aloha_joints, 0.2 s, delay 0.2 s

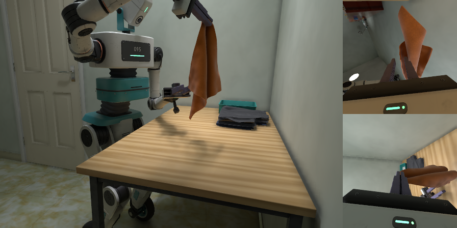R joints 107 36 -77 69 140 -68 -135, 563 -41 1275, 13 90 -42, -6 -42 -91, 3. L joints -5 6 -33 119 18 -5 165, 478 -44 1018, 78 -56 27, 59 81 0, 32. Torso joints 345. Base. Camera 997 -857 1120, -58 79 -22, 80 59 2
[-0.086, 0.108, -0.577, 2.068, 0.322, -0.091, 2.872, 0.25, 1.868, 0.636, -1.344, 1.199, 2.449, -1.192, -2.348, 0.02, 0.345, 0.000, 0.000, 0.000]

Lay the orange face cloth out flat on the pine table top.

[-0.031, 0.072, -0.574, 2.024, 0.325, -0.115, 2.873, 0.25, 1.867, 0.637, -1.344, 1.200, 2.449, -1.192, -2.350, 0.00, 0.345, 0.000, 0.000, 0.000]
